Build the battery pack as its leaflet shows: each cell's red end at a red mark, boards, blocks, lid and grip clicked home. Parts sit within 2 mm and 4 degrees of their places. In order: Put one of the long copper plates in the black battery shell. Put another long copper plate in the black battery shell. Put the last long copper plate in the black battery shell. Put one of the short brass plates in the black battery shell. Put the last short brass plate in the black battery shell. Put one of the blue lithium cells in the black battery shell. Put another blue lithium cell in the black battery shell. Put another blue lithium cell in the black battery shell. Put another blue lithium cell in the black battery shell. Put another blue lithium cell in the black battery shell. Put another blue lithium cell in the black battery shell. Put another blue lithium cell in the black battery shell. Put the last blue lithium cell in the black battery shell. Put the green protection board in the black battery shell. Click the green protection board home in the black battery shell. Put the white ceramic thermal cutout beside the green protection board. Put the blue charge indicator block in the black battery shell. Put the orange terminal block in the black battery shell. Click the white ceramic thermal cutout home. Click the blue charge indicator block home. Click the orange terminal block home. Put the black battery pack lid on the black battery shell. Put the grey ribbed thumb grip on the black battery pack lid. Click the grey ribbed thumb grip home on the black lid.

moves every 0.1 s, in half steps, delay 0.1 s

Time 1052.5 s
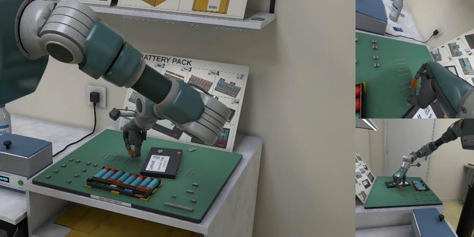C520 R475658608500600500457500590015t517526607i517566608m506545563r490541557l478541551e520593514

R510480431490474505500
R516492401486464506500
R519498380482456505500
R520498370480452504500
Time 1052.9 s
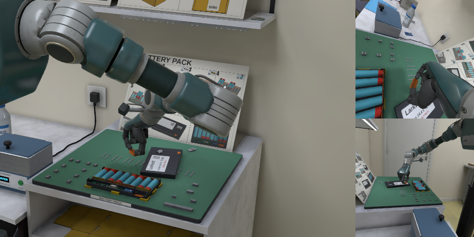C520 R478653594499600493441505581015t517526607i517566608m506545563r490542556l478542551e526585507

R518500369479450503500
R515500379480454501500
R513502393482460500500
R510504415486468498500
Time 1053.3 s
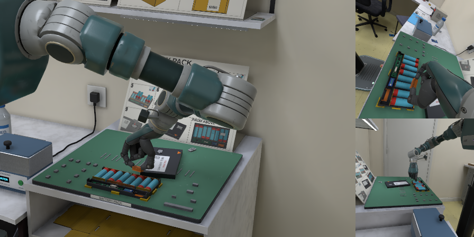C520 R483653566502598479417514554015t517526607i517566608m506545563r490542556l478542551e531576495

R508506437489476498500
R505512459491484498500
R502518477496492499500
R498516490497496500500
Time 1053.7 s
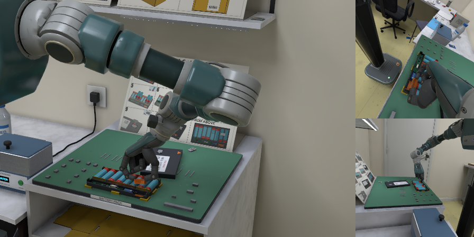C520 R485655552509596472409519536015t517526607i517566608m506545563r490542556l478542551e531573490

R497510497
R497506500
hold
hold
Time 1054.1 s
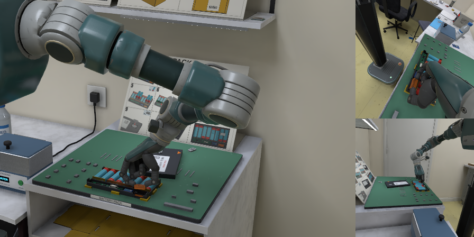C520 R485657551509595471408519535015t517526607i517566608m506545563r490542556l478542551e531574491

hold
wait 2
R494508497503502497500
R491516498503502494500
R493516499
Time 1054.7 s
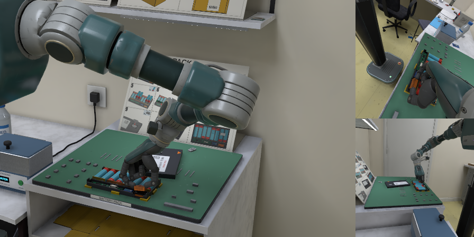C520 R485659550510595472409520535015t517526607i517566608m506545563r490542556l478542551e531575490

R496512499
R497506500
R496502502
R495500503505500497500
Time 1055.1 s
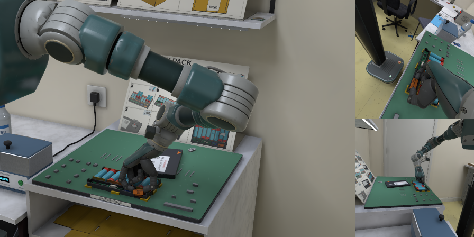C520 R484661550511595472409521536015t517526607i517566608m506545563r490542556l478542551e531576491

R495500503512498495500
R494502497522496493500
R494502495529496489500
R496500496521496492500
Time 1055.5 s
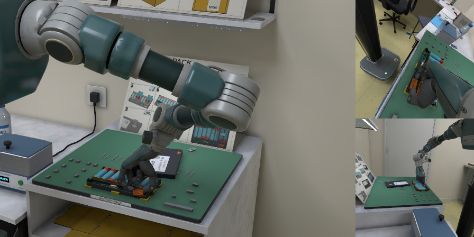C520 R484661551516597484409520536015t517525607i517566608m506545563r490542556l478542551e531575489

hold
hold
Rt500506497i501494498r500501500
Rt500502499i500498499
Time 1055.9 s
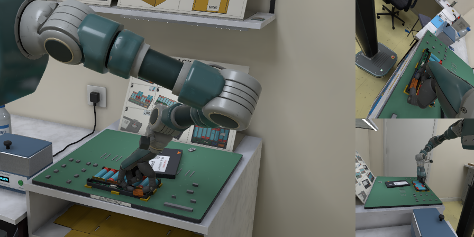C520 R484661551518598490409520536015t517525607i517566608m506545563r490542556l478542551e531573486

Rt500499500i500501500r500499500
Rt500498500r500499500
Rt500497500i500503500
hold
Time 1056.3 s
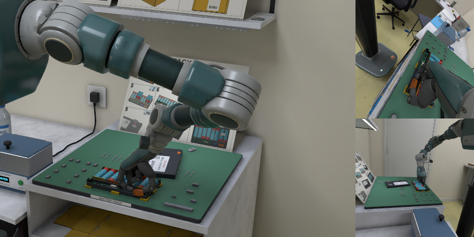C520 R484661551518598490409520536016t517524607i517566608m506545563r490542556l478542551e531573486

Rt499498500
hold
R499498499i499502501
R499494499
R497488500t500499501
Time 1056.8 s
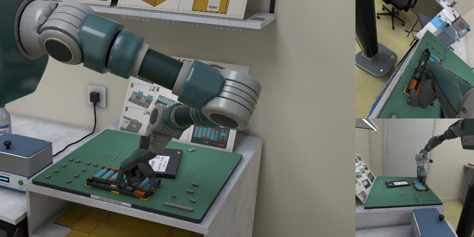C520 R484661551518598490409520536019t517522607i517569608m506545563r490542556l478542551e531573486

R496482499t500501500i500501500m500499503r500499502l500499501
R497476497500504500500t500502499i500500499m500500506r500498503l500499503
R497470495501514501500m500498507r500499506
R495470490503524505500m500500506r500500504l501498506
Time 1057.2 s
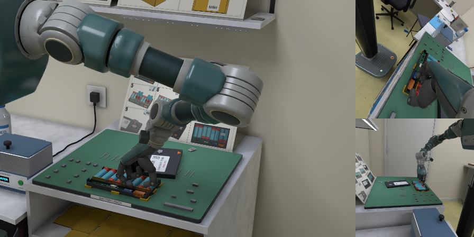C520 R484657551517598490410520539019t517523607i517569608m506544567r490540559l478541553e531571485

R495482485508544510500t500501500m500500505r500500503l501500503
R496494480511558512500r500500502l500500503
R496498480510556509500m500500502r500500502l500500502
R495500482510548507500r500500502l501499503
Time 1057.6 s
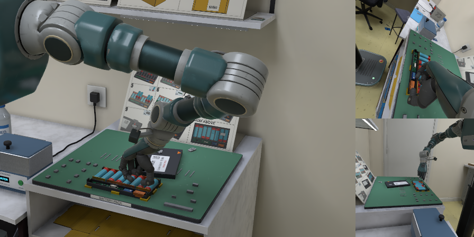C520 R483654547507599491427511568017t517524607i517569608m506544573r490540563l478540557e532563477

R493500483510546507500m500500501r500500502l501499502
R494500486510542507500r500500502
R494500486509536505500
R494500486509534502500
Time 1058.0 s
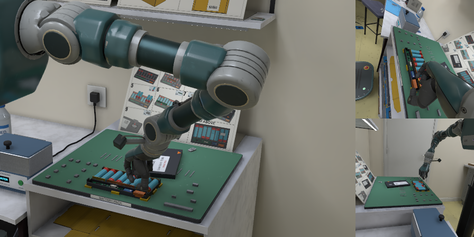C520 R482654545500600498453502588017t516525607i517569608m506544574r490540565l479539560e531557471

R495500488509534502500
R495500490509534502500
R495500488510538501500
R493500483514548499500
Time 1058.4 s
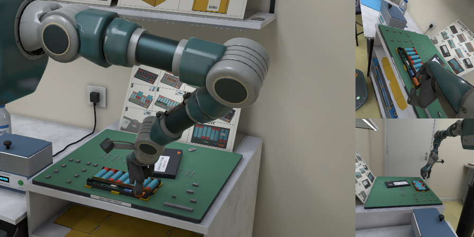C520 R482654542498600504476496597017t516525607i517569608m506544574r490540566l479539560e531555469

R491498484517554499500
R489498482515556498500e486542482
R489500482514554496500
R492502485511544497500
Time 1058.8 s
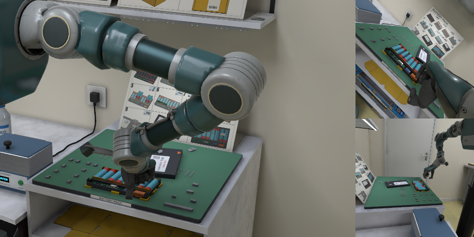C520 R480654538502599515516485598017t516525607i517569608m506544574r490540566l479539560e529560467

R495502490508530497500
R495504493504518498500
R497508497501510499500
R497508500
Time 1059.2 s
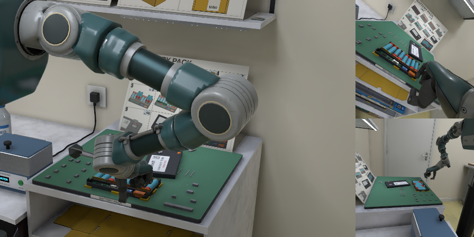C520 R480654536507598520535479591017t516525607i517569608m506544574r490540566l479539560e525569463

hold
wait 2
Rt501500501i500501502
Rt501495508i500507510m499500510
R499500501t502483516i501521517m498511532
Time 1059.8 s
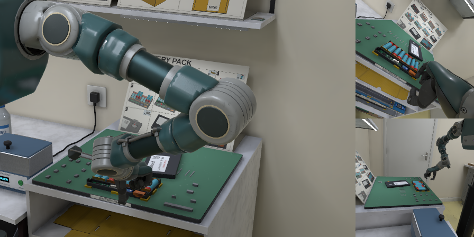C520 R480655536508598520536479591018t517524607i517570609m506544575r490540566l479539560e525571463

Rt499472516i502530514m499540547
Rt500471509i505527506m500553540
Rt498479501i506514500m502550519
Rt498490498i505505499m502529502
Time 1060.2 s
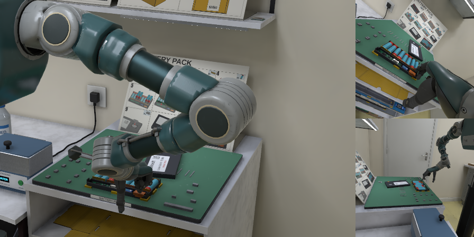C520 R480655536508598520536479591085t517494625i520603625m505586626r490540566l479539560e525571463

Rm501513499
Rm500505499
hold
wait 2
R484500509
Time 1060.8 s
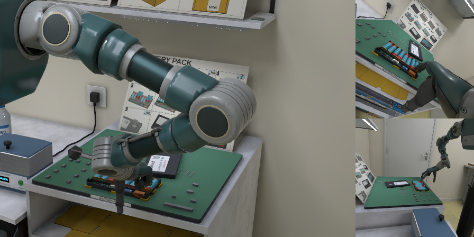C520 R480655536508598520536479591096t515488623i524605624m506606625r490540566l479539560e525571463

R466500520
R448500525
R435500525
R432502525
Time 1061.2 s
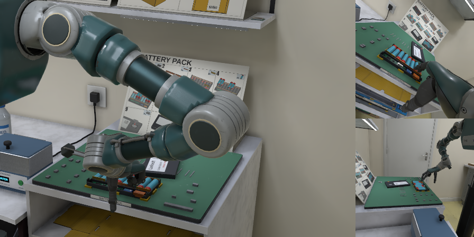C520 R473655540508598520536479591096t515488623i524605624m506606625r490540566l479539560e521579462

R439506523
R458512516
R476514508
R490516502
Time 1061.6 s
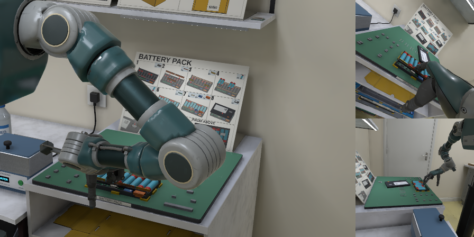C520 R461657544508598520536479591096t515488623i524605624m506606625r490540566l479539560e512594463

R497518500
R499520499
R497520497
R496520496
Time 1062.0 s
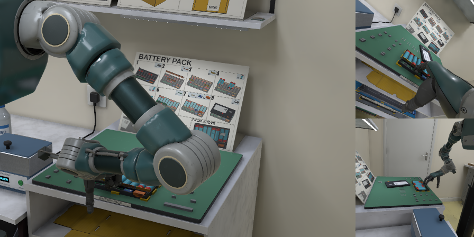C520 R460660545508598520536479591096t515488623i524605624m506606625r490540566l479539560e510596463

R496524496
R499524499
R499520499m501495502
Rm501494503
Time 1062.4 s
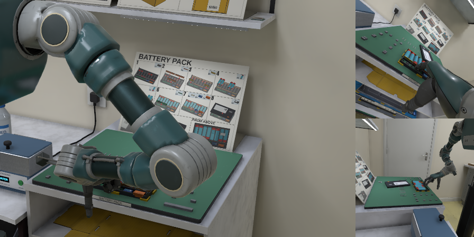C520 R460662544509597523536476590096t515488623i525608623m505611623r490540566l479539560e509597462

R501514499i498496501m501493503
R501504501m501492503
R503494503m502491503
R503486503i498496501m502491503
